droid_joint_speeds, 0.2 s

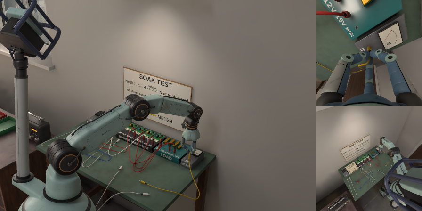R joints 21 55 51 3 66 37, 608 -247 92, 1 -1 -100, 50 -87 1, 1, tips 0 -7 145, 8 5 146, -7 4 146. Torso joints 262. Base. Camera -752 -960 1131, 74 51 -45, 58 -81 3

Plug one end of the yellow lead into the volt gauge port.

[0.00, 0.03, -0.04, 0.00, 0.01, 0.00, 1.00, 0.000, 0.000, 0.000, 0.000, 0.000, 0.000, 0.000, 0.000, 0.000, 0.000, 0.000, 0.000, 0.00]
